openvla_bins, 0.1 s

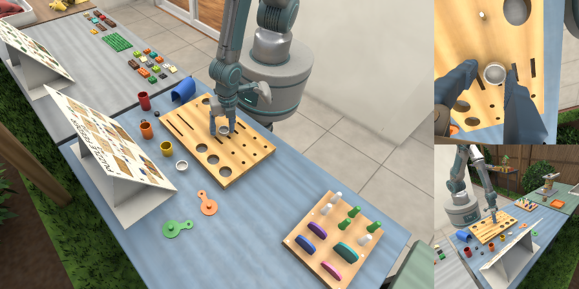R 47 -60 918, 9 62 78, 98 -19 4, 54. Base. Camera 729, 1 -63 -78

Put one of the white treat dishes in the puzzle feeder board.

128 128 128 127 128 128 153 128 128 128
